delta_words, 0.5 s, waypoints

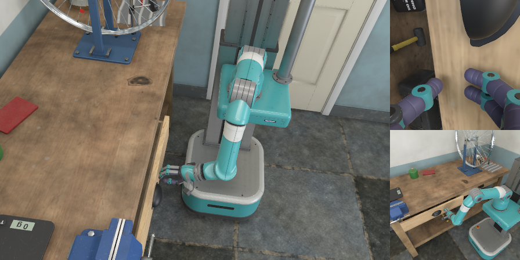R -25 1104 744, -89 44 10, -43 -90 5, 20, tips 0 -19 122, 10 15 122, -10 15 123. Camera 1846, 6 75 66, 100 -8 0

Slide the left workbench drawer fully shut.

R left 85 up 1 away 11 tipaway 0 open 15t500499500i500515503m500515503
